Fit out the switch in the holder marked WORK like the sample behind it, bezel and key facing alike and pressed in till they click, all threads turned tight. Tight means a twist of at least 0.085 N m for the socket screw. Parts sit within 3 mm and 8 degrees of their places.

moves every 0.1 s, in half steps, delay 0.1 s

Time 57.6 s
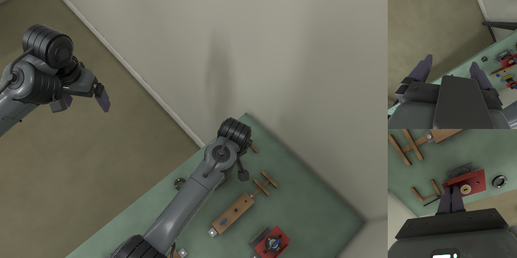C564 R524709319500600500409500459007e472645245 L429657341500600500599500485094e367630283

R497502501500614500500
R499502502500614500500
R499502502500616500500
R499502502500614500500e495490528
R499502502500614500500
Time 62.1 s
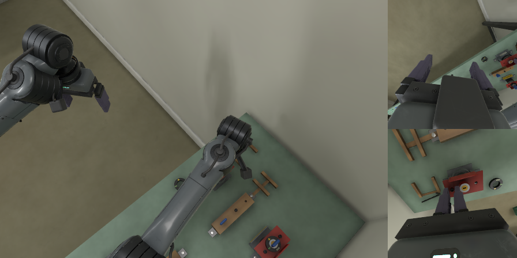C564 R523706319500600500425500434013e472645245 L428657341500600500599500485094e367630283

R500500500500386500500
R500500500500388500500
R500500500499388502500
R500502500499392502500
R501512503502414501500
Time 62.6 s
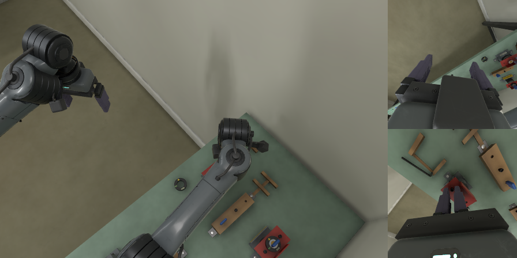C564 R523706319500600499524499403013e477644246 L429657341500600500599500485094e367630283

R500522500502440501486e519494497
R499516497500468500500
hold
hold
hold
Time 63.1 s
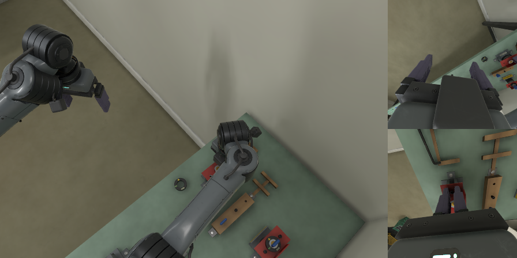C564 R523709319500600500567500426011e481642246 L428657341500600500599500485094e367630283

hold
hold
hold
R499500502500548500500
R499500502500594500500
R499500502500608500500
